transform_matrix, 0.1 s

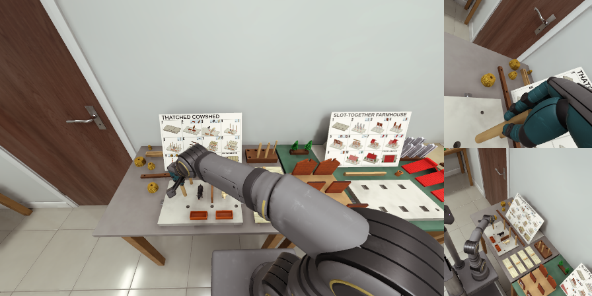R 340 300 211, 3 0 -100, 71 70 3, 5, tips 12 29 104, 20 44 106, 5 49 105. Base. Camera 22 158 662, 74 -2 -68, -2 -100 0
matrix: -0.702 0.712 0.031 0.340 0.712 0.702 0.005 0.300 -0.018 0.026 -1.000 0.211; gripper: 0.005; thumb: 0.012 0.029 0.104; index: 0.020 0.044 0.106; middle: 0.005 0.049 0.105
base: 0.000 0.000 0.000

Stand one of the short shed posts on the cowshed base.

matrix: -0.707 0.707 0.031 0.338 0.707 0.707 0.012 0.301 -0.013 0.030 -0.999 0.145; gripper: 0.000; thumb: 0.014 0.041 0.100; index: 0.018 0.038 0.103; middle: 0.004 0.042 0.102
